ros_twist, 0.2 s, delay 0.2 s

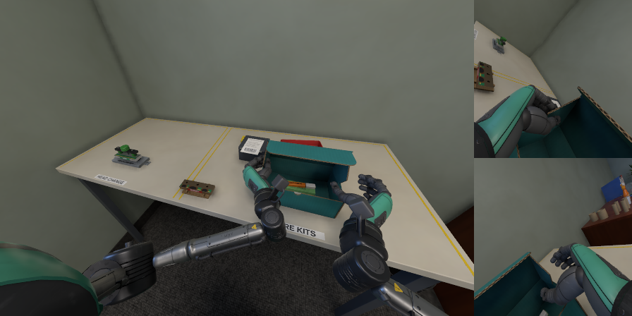R 512 -144 967, 92 31 -26, 36 -91 21, 55, tips 15 12 125, 21 82 125, 5 82 125, -12 82 122, -27 85 109. L 561 87 952, 98 -20 -9, -21 -97 -9, 0, tips 17 -40 124, 23 -53 126, 4 -53 125, -12 -57 120, -28 -50 109. Base. Head 19 30. Camera 150 30 1288, 74 28 -62, 32 -95 -5

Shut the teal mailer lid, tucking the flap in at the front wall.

right_twist: {linear: {x: 0.075, y: -0.058, z: 0.165}, angular: {x: -0.80, y: 0.62, z: 0.64}}
right_gripper: {position: 0.055}
right_thumb: {thumb_x: 0.000, thumb_y: 0.000, thumb_z: 0.000}
right_index: {index_x: 0.000, index_y: 0.000, index_z: 0.000}
right_middle: {middle_x: 0.000, middle_y: 0.000, middle_z: 0.000}
right_ring: {ring_x: 0.000, ring_y: 0.000, ring_z: 0.000}
right_little: {little_x: 0.000, little_y: 0.000, little_z: 0.000}
left_twist: {linear: {x: 0.000, y: 0.000, z: 0.000}, angular: {x: 0.00, y: 0.00, z: 0.00}}
left_gripper: {position: 0.000}
left_thumb: {thumb_x: 0.000, thumb_y: 0.000, thumb_z: 0.000}
left_index: {index_x: 0.000, index_y: 0.000, index_z: 0.000}
left_middle: {middle_x: 0.000, middle_y: 0.000, middle_z: 0.000}
left_ring: {ring_x: 0.000, ring_y: 0.000, ring_z: 0.000}
left_little: {little_x: 0.000, little_y: 0.000, little_z: 0.000}
cmd_vel: {linear: {x: 0.000, y: 0.000}, angular: {z: 0.00}}
head: {pan: 0.00, tilt: 0.00}
